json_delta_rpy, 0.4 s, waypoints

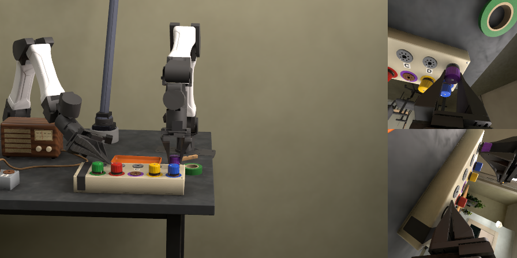R 414 136 59, 55 73 -41, -12 56 82, 0. L 395 325 74, 20 3 -98, -24 97 -2, 30. Camera 2119 641 618, -96 -15 -25, -16 99 2

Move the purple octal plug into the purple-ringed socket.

{"right": {"position": {"x": 0.3, "y": 0.2, "z": 0.7}}, "left": {"position": {"x": 1.8, "y": 0.0, "z": 2.1}, "rotation": {"roll": -0.1, "pitch": 2.9, "yaw": 0.0}, "grip": 0.34}}
